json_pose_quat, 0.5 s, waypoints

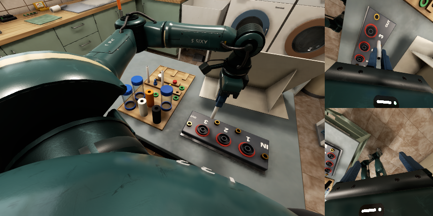R 327 -335 294, 1 -1 -100, -38 -92 1, 110. L 447 181 170, -1 0 -100, 82 57 0, 12. Base. Head 50 49. Camera 80 59 520, 42 50 -76, 76 -65 0
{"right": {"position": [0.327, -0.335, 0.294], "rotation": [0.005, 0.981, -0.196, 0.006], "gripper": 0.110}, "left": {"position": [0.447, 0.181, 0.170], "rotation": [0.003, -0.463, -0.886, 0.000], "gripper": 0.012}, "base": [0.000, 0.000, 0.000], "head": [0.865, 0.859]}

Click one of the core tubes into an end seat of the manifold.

{"right": {"position": [0.327, -0.336, 0.294]}, "left": {"position": [0.453, 0.058, 0.174], "rotation": [-0.001, -0.585, -0.811, -0.001], "gripper": 0.000}, "head": [0.863, 0.859]}
